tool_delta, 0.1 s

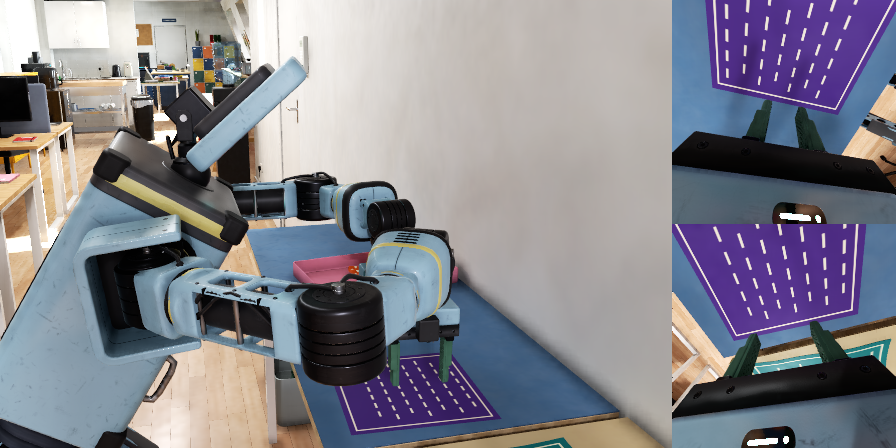R 129 510 959, -1 100 -1, 99 1 16, 70. L 97 511 1158, 0 100 0, -98 0 -17, 34. Base. Camera 589, 0 26 97, 100 1 0

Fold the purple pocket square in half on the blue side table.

R500500501 L500500501500500500536 B500500500
